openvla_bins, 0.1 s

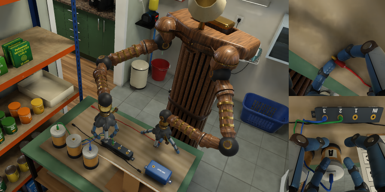R -244 251 1505, -9 82 57, 23 58 -78, 56, tips 0 -38 179, 37 0 179, 0 38 179, -38 0 178. L 105 338 1715, -11 75 65, -52 51 -68, 14, tips 0 16 163, 146 0 157, 0 -18 163, -146 0 158. Base. Camera 1364, 11 -76 -65

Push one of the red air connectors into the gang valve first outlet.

128 128 128 128 128 128 74 128 128 128 128 128 128 128 128 128 128 128 128 128 128 128 128 128 128 7 128 127 128 128 128 128 128 129 128 128 128 128 128 128 128
